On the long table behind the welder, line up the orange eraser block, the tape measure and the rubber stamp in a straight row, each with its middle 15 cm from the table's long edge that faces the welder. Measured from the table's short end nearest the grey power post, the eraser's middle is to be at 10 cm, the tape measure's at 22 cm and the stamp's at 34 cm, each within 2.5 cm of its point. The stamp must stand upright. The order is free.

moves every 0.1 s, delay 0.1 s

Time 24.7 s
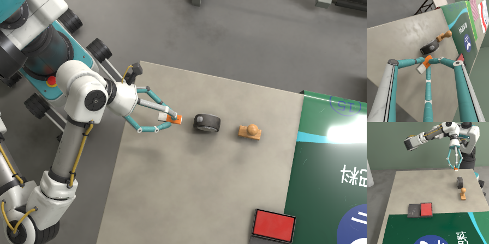C579 R494800312569571486518464408015t500483699i507504696m486510699e415778244

R491534510t500503499e492515497
R494527507e493517498
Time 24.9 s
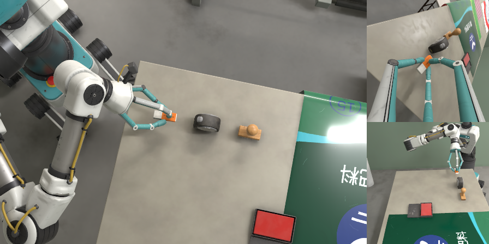C579 R491808315569571486518464408017t500483699i509505697m486510699e414778244

R497520504m503496499e493515498
R498514503e494512497
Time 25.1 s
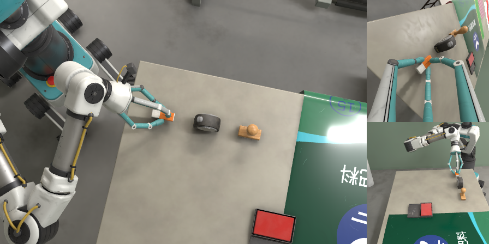C579 R490814316569571486518465408019t500482699i511506698m485509699e414781244

R499509502
hold
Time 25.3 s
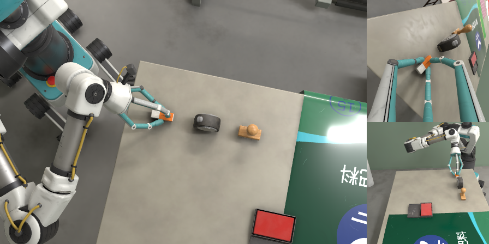C579 R489817316569571486519465408019t500482699i511506698m485510699e413783244

hold
R500499501500500500500
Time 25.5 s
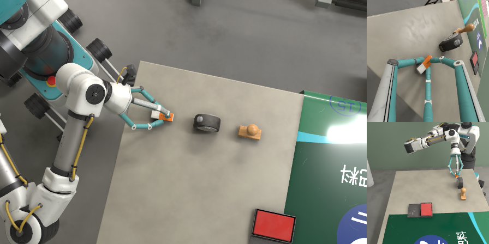C579 R489818316569571487519465408019t500483699i511506698m485510699e413784244

hold
Rt500502500m503496499
Rt500501500m501499500
R499498502t500499500m499500500
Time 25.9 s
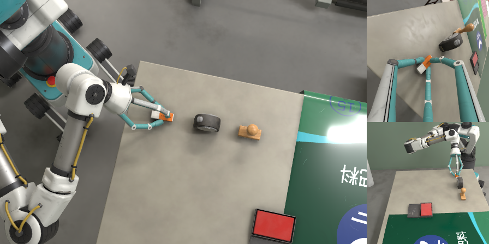C579 R489818316569571487519465408019t500483699i511506698m485510699e413784244

Ri501501500m499501500
Rt500498500i502501500m498501500
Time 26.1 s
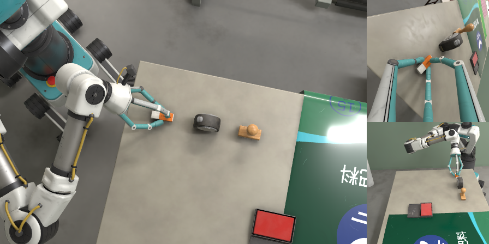C579 R489818316569571487519465408020t500482699i511506698m485511700e413784244

Rt500497500i503502500m498501500
R500498501t500494500i507504500m495502500
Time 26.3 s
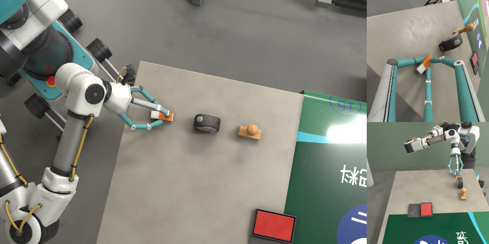C579 R489818316569572487519465408022t500481699i512507698m484511699e413784244

R496492502t500492500i510506501m494502500
R490484503t500491501i509505501
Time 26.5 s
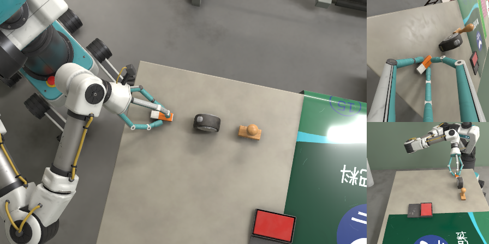C579 R489818316569571487519465408027t500479699i514508698m482512700e413784244

R484470504t500496501m497501500e496472496
R479458505t500498500i504502500m497501500e495455495
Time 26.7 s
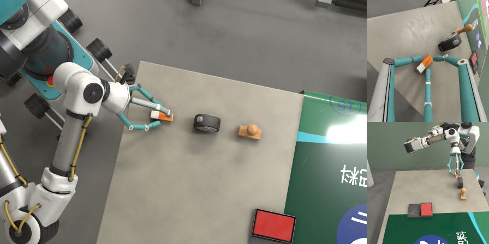C579 R488816317569571487519465408039t500472699i521512699m478513700e413782244

R479447505t500496500i506503500m495503500e490439495
R481441505t500499500i503502500m497501500e487437497
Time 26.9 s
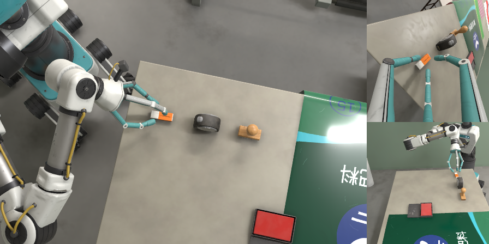C579 R484809317569571487519465408043t500471700i523514699m476514700e413775243

R484438504t500494500i506504500m494503500e486444500
R486439504t500498500i502501500m498501500e484450501
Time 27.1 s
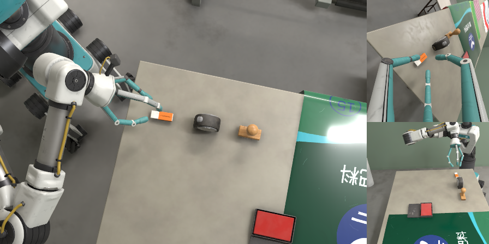C579 R481799318569571487519465408050t500468700i527516699m473516700e412763243

R488445504t500492500i507504500m494504500e484460501
R490452503t500498500i502501500m498501500
